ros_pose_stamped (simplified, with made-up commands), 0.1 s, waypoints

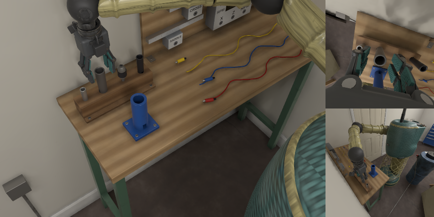R 685 345 155, 0 -1 -100, 29 -96 1, 60. Camera -87 403 920, 58 -20 -79, -32 -95 0
pose: {position: {x: 0.6855, y: 0.3452, z: 0.1553}, orientation: {x: 0.989, y: 0.148, z: -0.001, w: 0.006}}
gripper: {position: 0.0597}

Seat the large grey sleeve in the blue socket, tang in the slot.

pose: {position: {x: 0.6854, y: 0.3453, z: 0.1554}, orientation: {x: 0.989, y: 0.150, z: -0.001, w: 0.003}}
gripper: {position: 0.0216}
